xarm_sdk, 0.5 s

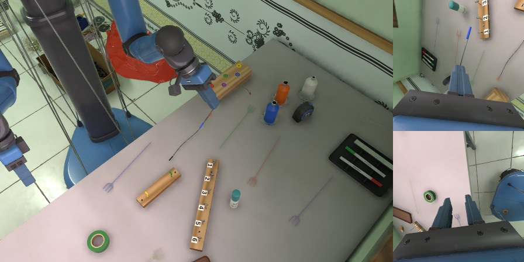R 441 -235 172, 32 -2 -95, -91 -27 -31, 30. L 515 322 250, 48 33 -81, -74 -35 -58, 0. Base. Camera 1007 18 995, -49 24 -84, 47 89 -1
right.set_servo_cartesian([441.0, -235.1, 171.6, -161.9, -5.8, -75.6])
right.set_gripper_position(274)
left.set_servo_cartesian([514.6, 321.6, 250.4, -144.4, 4.4, -61.5])
left.set_gripper_position(0)
base.move(0.0, 0.0, 0.0)

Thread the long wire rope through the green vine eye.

right.set_servo_cartesian([441.0, -234.9, 171.6, -161.9, -5.8, -75.6])
left.set_servo_cartesian([519.9, 277.7, 135.2, -154.4, 1.2, -65.8])
left.set_gripper_position(1)
base.move(0.0, -0.2, 0.0)
